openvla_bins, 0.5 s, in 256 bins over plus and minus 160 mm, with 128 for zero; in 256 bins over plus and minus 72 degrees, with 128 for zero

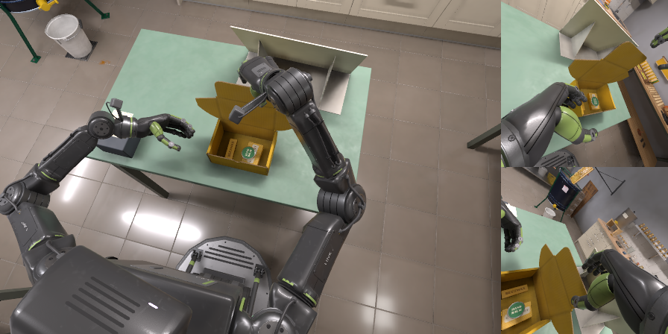R 8 -193 692, 2 12 99, -50 -86 11, 60, tips 15 9 125, 21 84 125, 4 84 125, -13 84 122, -27 87 109. L -202 -85 824, 82 56 11, -39 69 -61, 60, tips 15 -9 124, 21 -85 125, 4 -84 125, -13 -85 121, -27 -87 109. Base. Camera 909, -4 -34 -94

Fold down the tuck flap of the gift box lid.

128 128 129 128 128 128 159 128 128 128 128 128 128 128 128 128 128 128 128 128 128 128 95 71 133 85 121 86 159 128 128 128 128 128 128 128 128 128 128 128 128 128 128 128 128 128 128
